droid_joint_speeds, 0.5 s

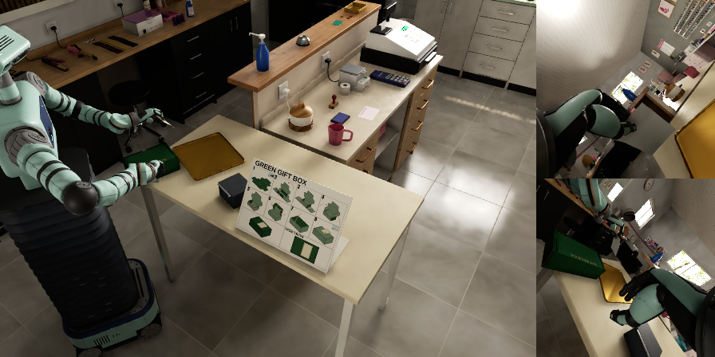R joints 49 82 -75 123 72 -12 8, 395 -189 1063, 18 27 -95, 55 77 32, 26, tips 12 20 104, 17 58 106, 3 59 105. L joints 22 38 -48 116 -13 -88 102, 498 193 1075, 70 19 -69, -69 -11 -72, 0, tips 13 -35 104, 17 -44 104, 3 -43 105. Torso joints 410. Base. Camera 303 -1510 2113, 30 70 -65, 91 -41 -2

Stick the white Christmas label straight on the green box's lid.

[-0.32, -0.90, 0.51, 0.20, -0.74, -1.84, 1.85, 0.67, 0.000, 0.000, 0.000, 0.000, 0.000, 0.000, 0.000, 0.000, 0.000, 0.17, 0.73, -0.13, 0.18, 0.32, 1.19, -0.24, 1.00, 0.000, 0.000, 0.000, 0.000, 0.000, 0.000, 0.000, 0.000, 0.000, 0.004, 0.000, 0.000, 0.000]
